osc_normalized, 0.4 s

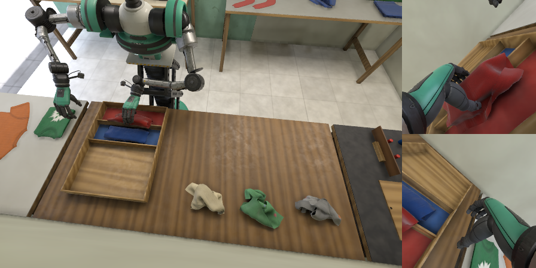R 450 -298 175, 10 2 -99, 99 8 10, 72, tips 13 -7 124, 22 80 126, 4 81 125, -13 79 122, -28 80 109. L 395 -53 73, 45 -2 -89, -87 22 -44, 70, tips 18 -2 125, 21 -92 128, 4 -84 127, -13 -82 122, -28 -84 109. Base. Camera 930 423 962, -47 -5 -88, -11 99 1

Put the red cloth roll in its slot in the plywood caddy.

[0.000, 0.000, 0.000, 0.000, 0.000, 0.000, -0.51, 0.000, 0.000, 0.000, 0.000, 0.000, 0.000, 0.000, 0.000, 0.000, 0.000, 0.000, 0.000, 0.000, 0.000, 0.000, -0.125, -0.002, -0.094, -0.003, 0.028, 0.001, -0.16, 0.000, 0.000, 0.000, 0.000, 0.000, 0.000, 0.000, 0.000, 0.000, 0.000, -0.010, 0.000, 0.000, 0.000, 0.000, 0.000, 0.000, 0.000]
